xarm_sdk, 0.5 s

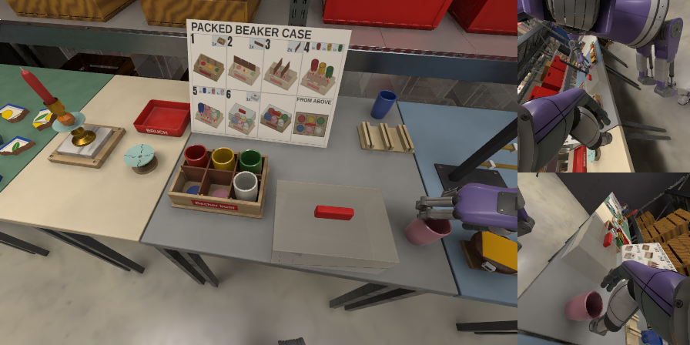R 271 -394 106, 30 -17 -94, 52 86 1, 63, tips 15 8 125, 24 86 126, 7 86 125, -10 40 66. L 241 375 258, 38 2 -92, 6 100 5, 13, tips 15 -33 124, 23 -60 125, 6 -61 125, -10 -40 66. Base. Head -10 54. Camera 160 -13 498, 58 -10 -81, -18 -98 0
right.set_servo_cartesian([271.2, -394.2, 106.4, 179.5, 19.9, 148.8])
right.set_gripper_position(555)
right.move_thumb(15.0, 8.3, 124.6)
right.move_index(23.6, 86.0, 125.5)
right.move_middle(6.8, 86.1, 125.2)
right.move_ring(-9.9, 40.2, 65.7)
left.set_servo_cartesian([241.2, 374.9, 258.1, 177.2, 22.2, 175.6])
left.set_gripper_position(114)
left.move_thumb(14.7, -33.1, 124.2)
left.move_index(23.2, -60.5, 124.9)
left.move_middle(5.8, -61.4, 125.3)
left.move_ring(-10.1, -40.0, 65.9)
base.move(0.0, 0.0, 0.0)
head.move(-10.1, 54.0)

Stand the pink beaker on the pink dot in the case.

right.set_servo_cartesian([272.3, -393.8, 96.5, 179.7, 19.9, 149.0])
right.move_thumb(15.0, 8.1, 124.6)
right.move_index(23.6, 86.2, 125.5)
right.move_middle(6.8, 86.3, 125.2)
right.move_ring(-9.9, 40.3, 65.2)
left.set_gripper_position(116)
left.move_thumb(14.7, -33.2, 124.2)
left.move_index(23.3, -60.4, 124.9)
left.move_middle(5.8, -61.3, 125.3)
left.move_ring(-10.1, -40.5, 65.4)
